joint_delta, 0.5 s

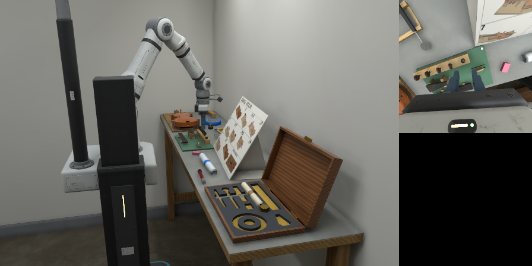R joints 55 29 111 0 39 47, 339 -404 105, 0 1 -100, -98 22 0, 30. Torso joints 551. Base. Camera -1338 -75 582, 94 -17 -29, -18 -98 -1

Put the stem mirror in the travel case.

R492643227502626362500 B500500500
